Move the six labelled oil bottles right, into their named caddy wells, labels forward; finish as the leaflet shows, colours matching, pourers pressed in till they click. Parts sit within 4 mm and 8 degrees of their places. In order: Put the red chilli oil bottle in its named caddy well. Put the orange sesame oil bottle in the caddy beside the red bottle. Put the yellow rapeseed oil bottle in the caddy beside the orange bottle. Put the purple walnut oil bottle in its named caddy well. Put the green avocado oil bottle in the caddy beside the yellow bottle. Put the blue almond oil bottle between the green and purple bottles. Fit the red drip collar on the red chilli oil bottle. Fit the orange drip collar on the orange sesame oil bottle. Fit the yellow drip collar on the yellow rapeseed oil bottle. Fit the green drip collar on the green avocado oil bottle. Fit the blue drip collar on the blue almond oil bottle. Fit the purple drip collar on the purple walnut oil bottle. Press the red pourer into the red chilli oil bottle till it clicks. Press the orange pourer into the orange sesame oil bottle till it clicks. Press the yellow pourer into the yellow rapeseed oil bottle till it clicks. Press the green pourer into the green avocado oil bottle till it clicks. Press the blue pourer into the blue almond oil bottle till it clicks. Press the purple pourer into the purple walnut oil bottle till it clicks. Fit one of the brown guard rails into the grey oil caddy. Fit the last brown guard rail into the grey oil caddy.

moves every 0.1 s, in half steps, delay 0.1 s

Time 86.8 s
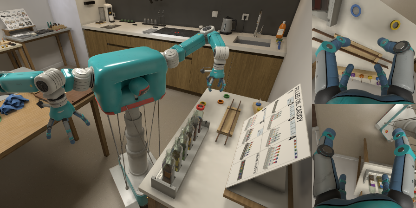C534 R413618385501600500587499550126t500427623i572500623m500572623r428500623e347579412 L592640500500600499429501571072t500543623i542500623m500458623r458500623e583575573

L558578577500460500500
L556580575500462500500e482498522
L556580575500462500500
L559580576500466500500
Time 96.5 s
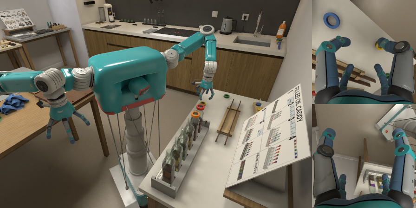C534 R413618385501600500587499550126t500427623i572500623m500572623r428500623e347579412 L581665516498599511419492558072t500543623i542500623m500458623r458500623e583575573

L524572581502486499500
L520558569500492500500
L514540548500496500500
L508524529
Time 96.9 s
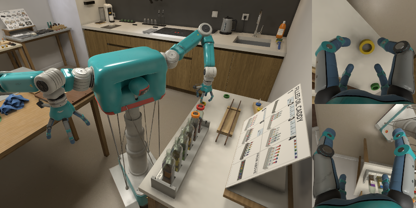C534 R413618385501600500587499550126t500427623i572500623m500572623r428500623e347579412 L585678531497599511415491552072t500543623i542500623m500458623r458500623e580574577

L503510513
hold
hold
L501506502t500496500i496500500m500504500r504500500
L504516502t500495500i495500500m500505500r505500500
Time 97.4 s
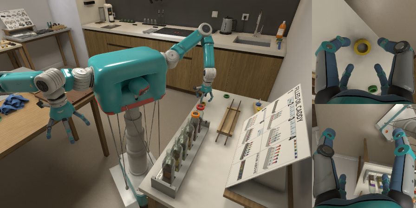C534 R413618385501600500587499550126t500427623i572500623m500572623r428500623e347579412 L585680532497599511415492552072t500543623i542500623m500458623r458500623e580574576

L504530502t500495500m500505500r505500500
L501540502t500495500i495500500m500505500r505500500
L500534500t500495500i495500500m500505500r505500500
L498522501t500495500i495500500m500505500r505500500
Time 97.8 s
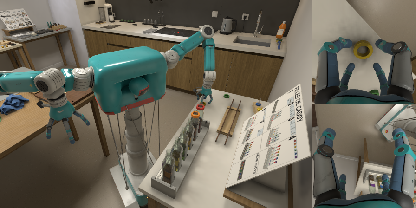C534 R413618385501600500587499550126t500427623i572500623m500572623r428500623e347579412 L586687533497599512415491552060t500537623i537500623m500463623r463500623e585578573

L500510500t500495500i495500500m500505500r506500500
Lt500495500i495500500m500505500r506500500
Lt500495500i495500500m500505500r506500500
Lt500495500i495500500m500505500r506500500
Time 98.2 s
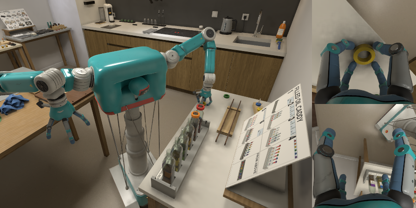C534 R413618385501600500587499550126t500427623i572500623m500572623r428500623e347579412 L586689533497599511415492552049t500530623i531500623m500469623r469500624e585579572

Lt500495500i495500500m500505500r506500500
Lt500495500i495500500m500505500r506500500
Lt500494500i495500500m500505500r506500500
Lt500497499i496500499m500505499r505500498
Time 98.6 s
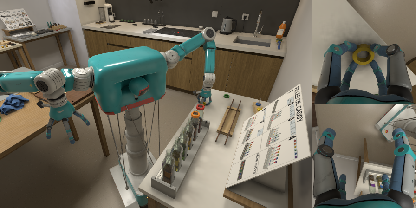C534 R413618385501600500587499550126t500427623i572500623m500572623r428500623e347579412 L586689533497599511415492552040t500526624i527500624m500473624r474500624e585579572

L498496501t500493497i490500496m500510496r511500495
L498486501t500490495i485500494m500516493r516500493
L499468498t500489495i485500494m500516493r516500493
L496442488
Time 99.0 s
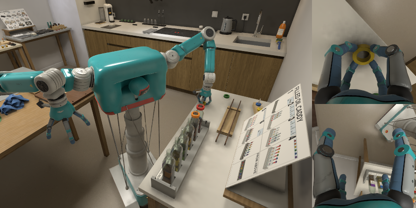C534 R413618385501600500587499550126t500427623i572500623m500572623r428500623e347579412 L586686533497599511415492552037t500525623i526500623m500474623r476500623e584577573

L490418472500504500500t500490496m500515494
L481404448500510500500r515500494
L473398429500514500500
L469404417501518502500
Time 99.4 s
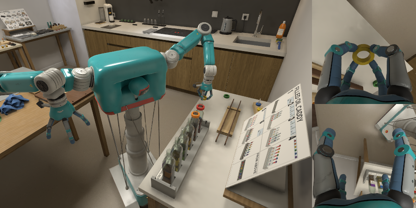C534 R413618385501600500587499550126t500427623i572500623m500572623r428500623e347579412 L582667522498599511418492557037t500524623i526500623m500474623r476500623e580573576

L467410408501524502500
L463416404500526500500
L462422399500528500500
L461426398500528500500e558526394
